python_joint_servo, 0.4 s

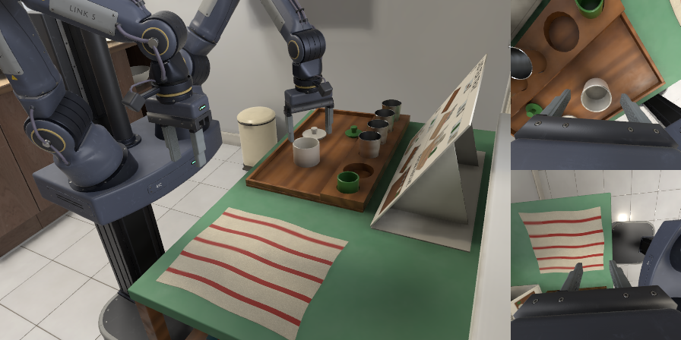R joints -25 14 -7 110 -19 64 -66, 381 -148 219, 0 0 -100, -100 -8 1, 49. L joints 13 28 16 108 -36 51 -14, 436 233 107, 1 0 -100, -64 -77 0, 94. Torso joints 508. Base. Camera 889 -600 571, -53 68 -51, 82 56 -10
right.servo_j([-0.444, 0.243, -0.120, 1.924, -0.338, 1.120, -1.153])
right.gripper.move(0.049)
left.servo_j([0.233, 0.489, 0.275, 1.890, -0.636, 0.882, -0.251])
left.gripper.move(0.094)
torso.move(0.508)
base.move(0.000, 0.000, 0.000)

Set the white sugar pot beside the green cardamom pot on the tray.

right.servo_j([-0.445, 0.244, -0.120, 1.923, -0.339, 1.119, -1.153])
left.servo_j([0.271, 0.457, 0.256, 1.970, -0.651, 0.824, -0.267])
